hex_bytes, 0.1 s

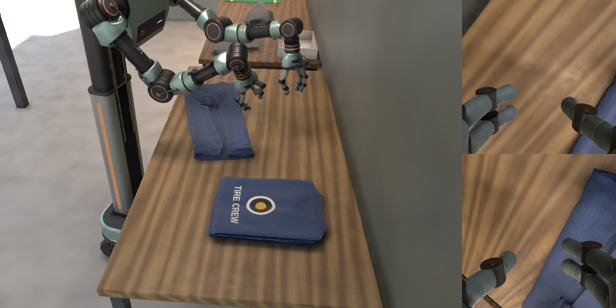R 87 714 1351, 27 89 38, -80 43 -43, 45, tips 0 -31 145, 12 30 147, -12 31 147. L 249 715 1450, 10 98 -17, -85 -1 -53, 43, tips 0 31 145, 12 -30 146, -12 -29 147. Base. Camera 924, 0 58 82, 100 0 0

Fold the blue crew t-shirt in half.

800800800800800800A65800800800800800800800800800800800800800800800A7780080080080080080080080080073288D74B
